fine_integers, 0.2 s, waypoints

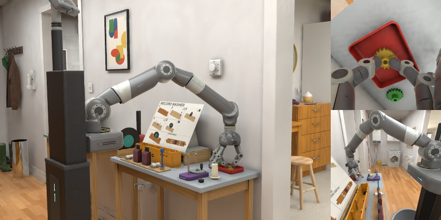R 657 -317 38, 0 0 -100, -81 58 0, 12, tips 0 -20 176, 30 103 173, 0 15 178, -30 95 177. Camera -768 -1559 501, 62 78 -9, 78 -63 -1
65715,-31651,3829,-14318,27959,23,1176,0,-1976,17579,3034,10345,17314,0,1530,17770,-3034,9468,17659

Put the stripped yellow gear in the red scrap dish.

65665,-31715,3590,-14309,27951,-6,0,0,-757,17097,3034,10758,17037,0,-129,17112,-3034,9523,17582
